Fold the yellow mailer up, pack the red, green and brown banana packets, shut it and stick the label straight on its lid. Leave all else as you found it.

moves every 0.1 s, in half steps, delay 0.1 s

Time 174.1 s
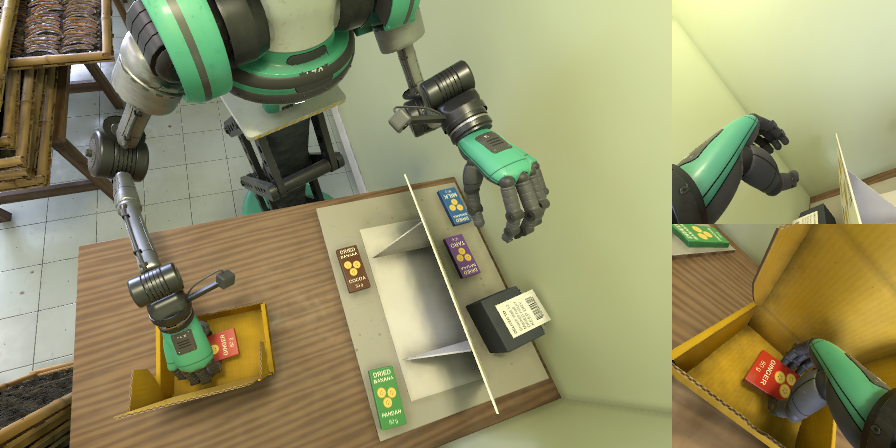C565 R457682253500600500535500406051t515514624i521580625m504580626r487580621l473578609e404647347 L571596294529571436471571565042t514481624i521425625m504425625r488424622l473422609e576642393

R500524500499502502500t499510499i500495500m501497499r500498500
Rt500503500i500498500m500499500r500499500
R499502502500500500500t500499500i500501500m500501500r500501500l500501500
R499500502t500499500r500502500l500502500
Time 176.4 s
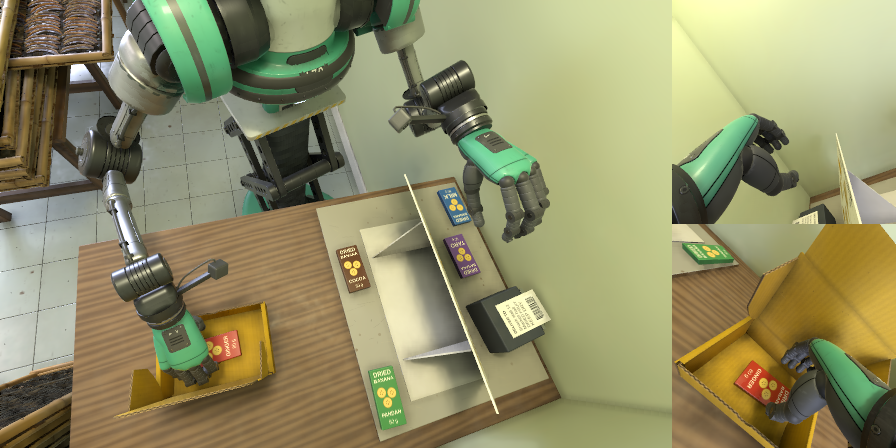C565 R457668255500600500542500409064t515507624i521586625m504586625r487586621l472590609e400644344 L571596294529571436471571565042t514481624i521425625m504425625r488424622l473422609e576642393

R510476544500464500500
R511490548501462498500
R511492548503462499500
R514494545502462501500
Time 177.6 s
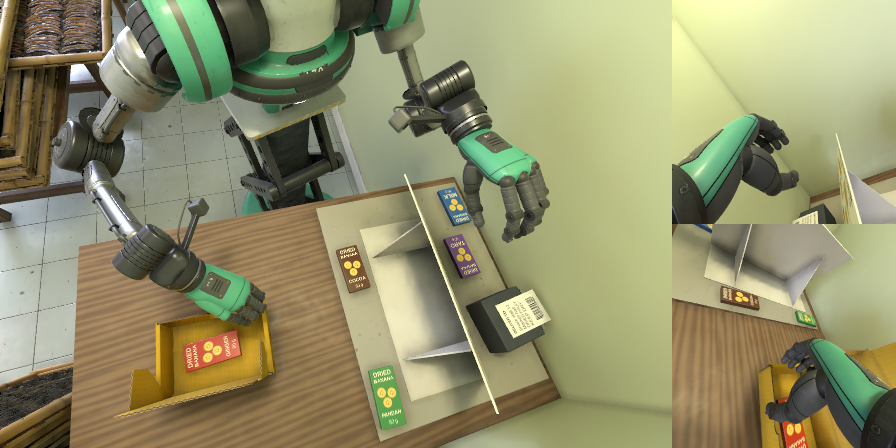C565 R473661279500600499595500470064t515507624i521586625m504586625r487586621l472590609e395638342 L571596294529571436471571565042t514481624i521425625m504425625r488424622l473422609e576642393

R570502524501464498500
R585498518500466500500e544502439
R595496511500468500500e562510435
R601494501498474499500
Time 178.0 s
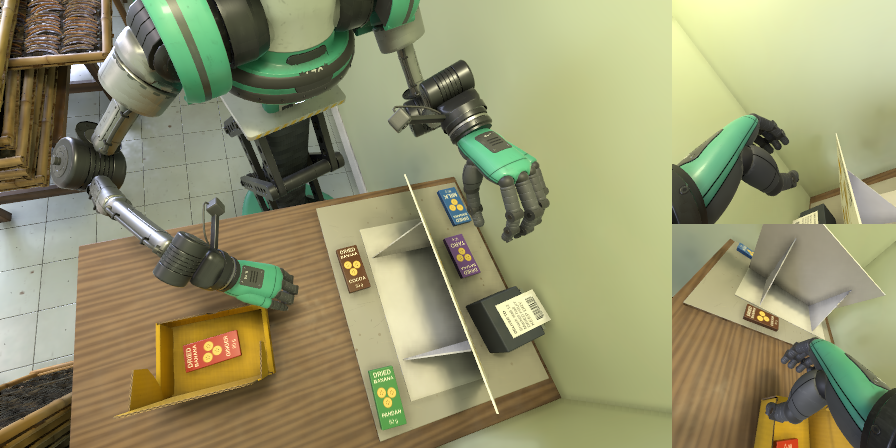C565 R487661284499600499600501496064t515507624i521586625m504586625r487586621l472590609e400637331 L571596294529571436471571565042t514481624i521425625m504425625r488424622l473422609e576642393

R599494487494478498500
R592494466489484496500
R583494448485490495500
R577494435483494494500
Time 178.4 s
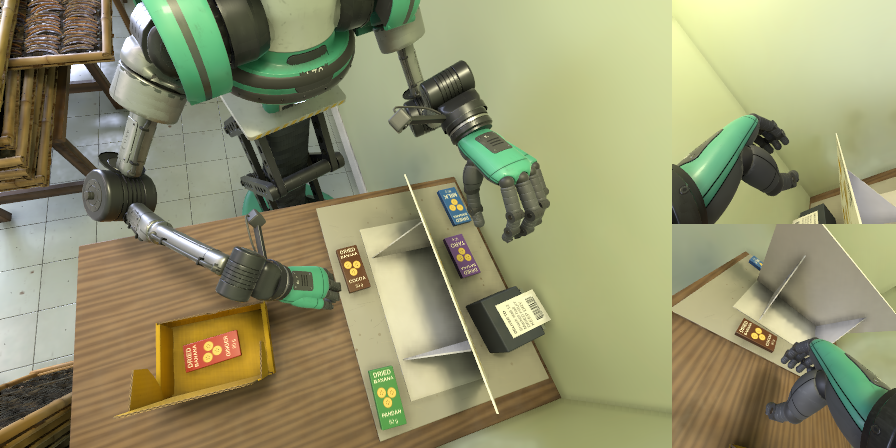C565 R508661281500600496599501513064t515507624i521586625m504586625r487586621l472590609e418639318 L571596294529571436471571565042t514481624i521425625m504425625r488424622l473422609e576642393

R573494430483496494500r500501500
R571496427482498496500
R569496428480498495500
R569496428480498495500
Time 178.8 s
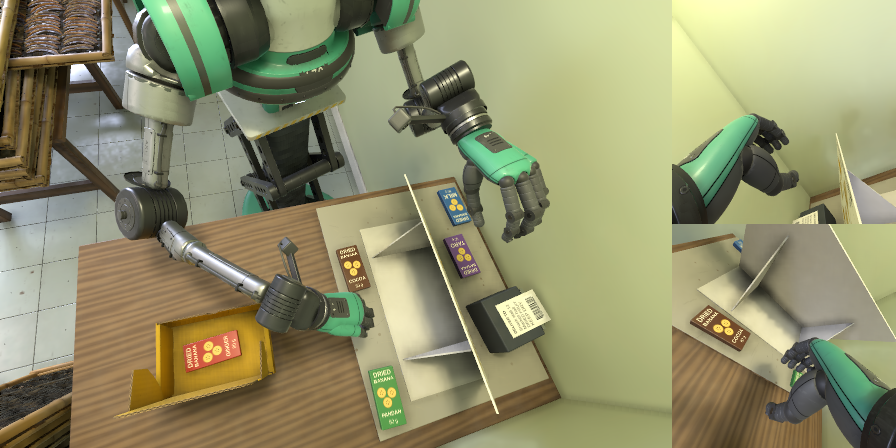C565 R523660266502599484598500517064t515507624i521586625m504586625r487587621l472590609e434637311 L571596294529571436471571565042t514481624i521425625m504425625r488424622l473422609e576642393

R569496428481496494500
R571496429481496494500
R571498429480498495500m500501500l501499500
R568504432480498495500
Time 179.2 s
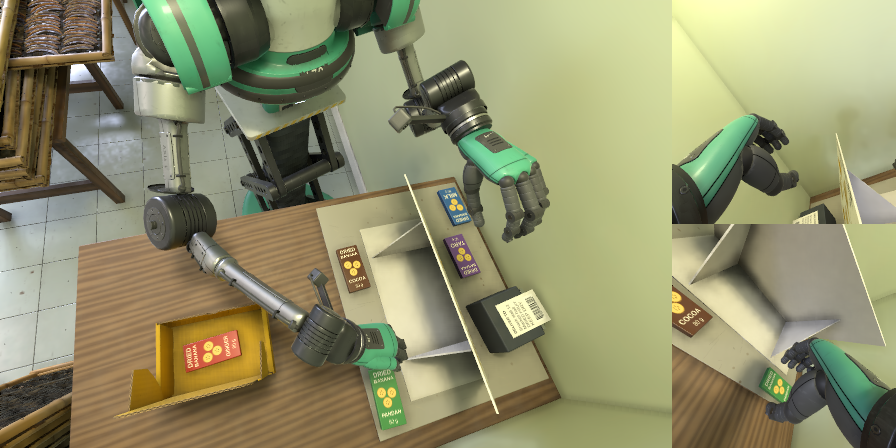C565 R538659250506596471598500520064t515507624i521586625m504586625r487587621l472590609e449633306 L571596294529571436471571565042t514481624i521425625m504425625r488424622l473422609e576642393

R561514440482498496500l500501500
R539536460489498496500l499502499
R519552481
R504540495l499503499
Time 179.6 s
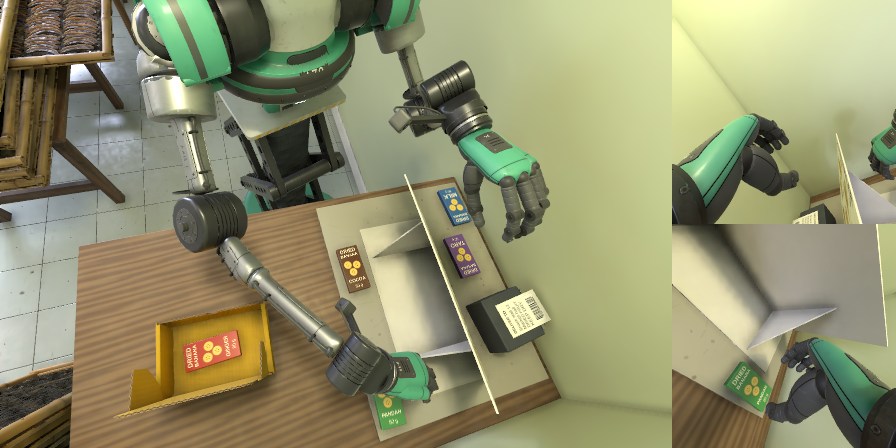C565 R549661238508592462598501522064t515507624i521586625m504587625r487587621l473587610e463627304 L572596294529571436471571565042t514481624i521425625m504425625r488424622l473422609e576642393

R500516500
hold
hold
R500528500500502500500
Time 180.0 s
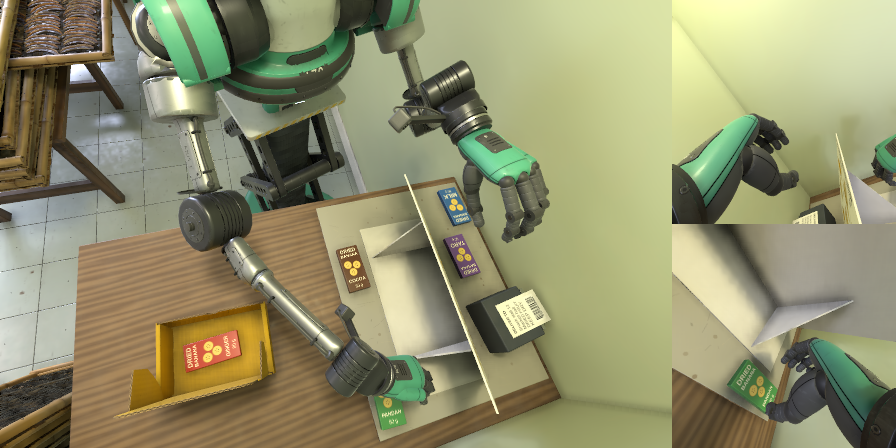C565 R550667236509591461597500522064t515507624i521586625m504587625r487587621l473588610e464628305 L571596294529571436471571565042t514481624i521425625m504425625r488424622l473422609e576642393

R498554499500504500500
R496564501
R496554499498502499500
R500542500
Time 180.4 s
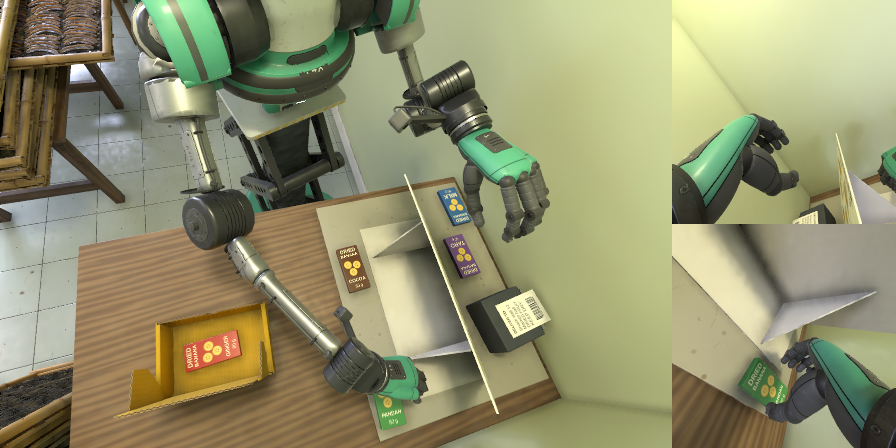C565 R550676236508592461598500520064t515507624i521586625m504587625r487587621l473588610e465630307 L571596294529571436471571565042t514481624i521425625m504425625r488424622l473422609e576642393

R501530503
R499526502
R500526500
R500516500
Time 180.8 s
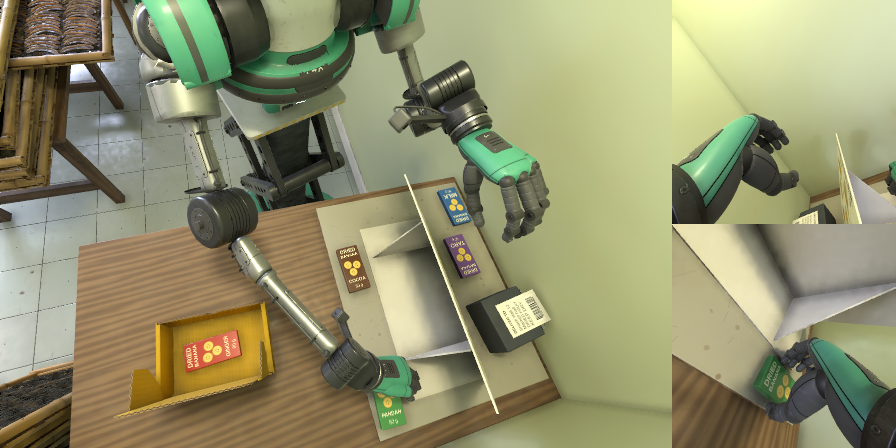C565 R550684236508591460598500520064t515507624i521586625m504587625r487587621l473588610e466631308 L571596294529571436471571565042t514481624i521425625m504425625r488424622l473422609e576642393

hold
Ri501501500
Rt500503500i501497500m500497500r500497500l500500499
Rt500509500i501491500m500492500r500491500l500494500
Rt500511500i501494500m500489500r500489500l500491499
